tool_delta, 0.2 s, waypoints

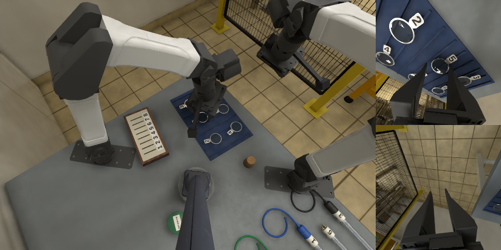R 298 500 422, 15 92 36, -66 37 -66, 26. L 49 598 321, 16 98 15, -90 8 43, 44. Camera 624, 0 90 43, 100 0 0

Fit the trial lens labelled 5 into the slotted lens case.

R500500500 L498500499496495504500
